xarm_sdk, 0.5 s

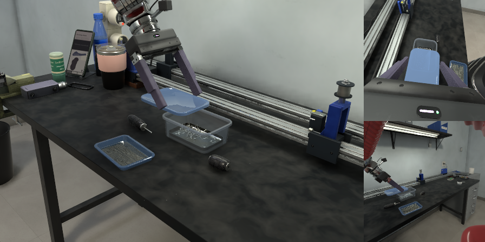R 500 -422 94, -44 -46 -77, -72 69 0, 108. Camera -323 -431 416, 91 0 -42, 1 -100 1
arm.set_servo_cartesian([500.5, -422.0, 93.8, -180.0, -39.6, -133.8])
arm.set_gripper_position(717)

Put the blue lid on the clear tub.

arm.set_servo_cartesian([482.3, -443.6, 91.2, -179.7, -48.2, -134.0])
arm.set_gripper_position(654)
